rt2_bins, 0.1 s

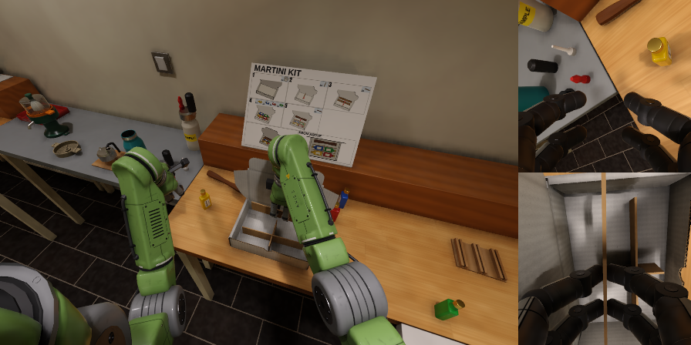R 518 3 971, 1 -2 -100, -98 20 -1, 0, tips 18 -6 146, 18 7 146, -18 7 146, -18 -6 146. L 534 365 1027, 54 20 -82, -57 -63 -53, 33, tips 18 25 147, 18 -25 147, -18 -25 147, -18 25 146. Base. Camera 113 14 1566, 69 11 -72, 15 -99 0

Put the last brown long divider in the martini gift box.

0 128 129 120 128 128 128 255 128 128 128 128 128 128 128 128 128 128 128 128 128 128 128 128 128 128 187 128 128 128 128 128 128 128 128 128 128 128 128 128 128 128
